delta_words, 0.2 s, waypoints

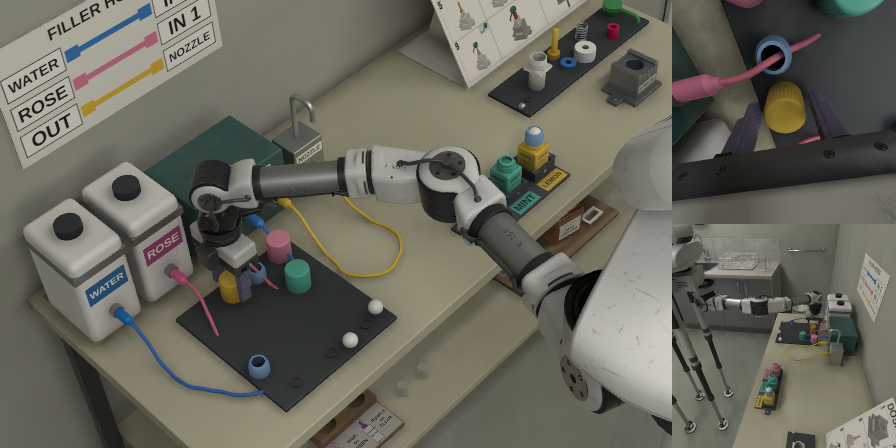R -268 1392 1229, 0 100 0, 71 0 -71, 55. Base. Camera 1426, -5 72 70, 100 7 0

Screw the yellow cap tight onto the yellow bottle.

R right 0 close 21 B500500500
